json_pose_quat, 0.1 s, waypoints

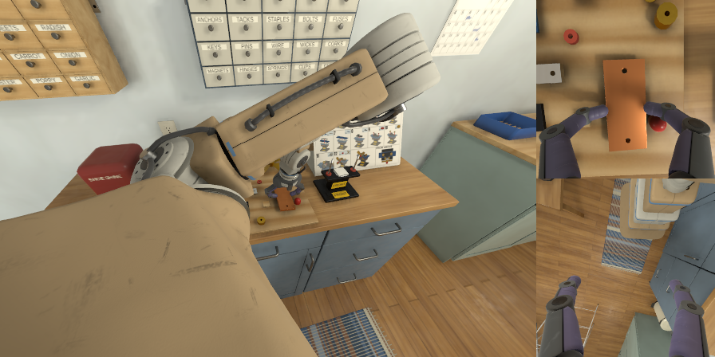R 296 -181 255, 0 0 -100, 0 100 0, 126, tips 0 -74 146, 0 74 147. L 295 462 24, 7 25 -97, 97 -25 0, 47, tips 0 33 134, 0 -31 131. Base. Head 65 42. Camera 55 77 520, 31 67 -67, 91 -42 0
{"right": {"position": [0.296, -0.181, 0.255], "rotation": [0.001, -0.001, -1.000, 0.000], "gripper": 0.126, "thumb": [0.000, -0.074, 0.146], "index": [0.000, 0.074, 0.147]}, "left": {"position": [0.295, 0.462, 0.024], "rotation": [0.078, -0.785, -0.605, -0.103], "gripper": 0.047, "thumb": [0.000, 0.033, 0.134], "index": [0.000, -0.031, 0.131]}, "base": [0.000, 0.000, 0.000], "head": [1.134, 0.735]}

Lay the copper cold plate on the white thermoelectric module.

{"right": {"position": [0.296, -0.182, 0.255]}, "left": {"position": [0.306, 0.467, 0.071], "rotation": [0.062, -0.822, -0.556, -0.105], "gripper": 0.032, "thumb": [0.000, 0.016, 0.126], "index": [0.000, -0.007, 0.120]}, "base": [0.000, 0.000, -0.001], "head": [1.126, 0.736]}
